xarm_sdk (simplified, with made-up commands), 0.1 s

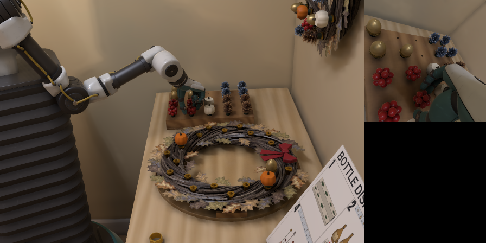R 553 -162 31, 0 0 -100, 94 35 0, 38, tips 15 20 125, 23 73 125, 6 73 125, -10 40 66, -21 39 60. Base. Camera 30 -1437 721, 31 82 -47, 92 -39 -6
arm.set_servo_cartesian([552.8, -161.7, 31.2, -180.0, 0.0, 110.3])
arm.set_gripper_position(338)
arm.move_thumb(14.9, 20.2, 124.5)
arm.move_index(23.3, 73.4, 125.4)
arm.move_middle(6.2, 73.5, 125.4)
arm.move_ring(-9.7, 40.2, 66.5)
arm.move_little(-21.4, 39.1, 59.8)
base.move(0.0, 0.0, 0.0)

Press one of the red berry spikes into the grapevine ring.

arm.set_servo_cartesian([553.0, -161.6, 31.2, -180.0, 0.1, 110.3])
arm.set_gripper_position(192)
arm.move_thumb(14.9, 26.2, 124.5)
arm.move_index(23.3, 62.4, 125.4)
arm.move_middle(6.2, 62.5, 125.5)
arm.move_ring(-9.7, 40.2, 66.6)
arm.move_little(-21.1, 38.7, 60.2)
base.move(-0.1, 0.1, 0.0)
